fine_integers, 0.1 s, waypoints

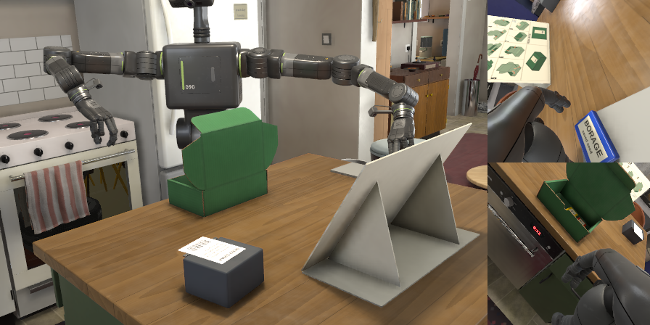R 441 -242 154, 0 0 -100, 42 91 0, 43, tips 15 18 124, 23 76 126, 6 76 125, -10 40 66, -22 39 59. L 450 690 65, 16 21 -96, -89 46 -4, 94, tips 15 8 124, 23 -101 125, 7 -101 125, -10 -40 66, -22 -39 59. Base. Camera 1963 362 521, -95 -10 -28, -9 99 -4
44122,-24217,15355,6790,30650,-4,4271,1471,1808,12448,2348,7557,12565,650,7601,12541,-986,4020,6583,-2154,3906,5914,45046,68967,6540,-15049,24670,1493,9386,1507,760,12411,2332,-10138,12542,668,-10113,12539,-954,-4016,6550,-2160,-3903,5926,0,0,0

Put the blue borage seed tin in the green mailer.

44209,-24190,15373,6783,30712,-43,4277,1484,1800,12447,2346,7563,12563,647,7606,12538,-987,3937,6524,-2131,3905,5915,44548,68922,4040,-15167,24643,1542,9408,1506,821,12409,2327,-10134,12543,661,-10041,12538,-955,-4018,6554,-2127,-3879,5788,27,-3,-7
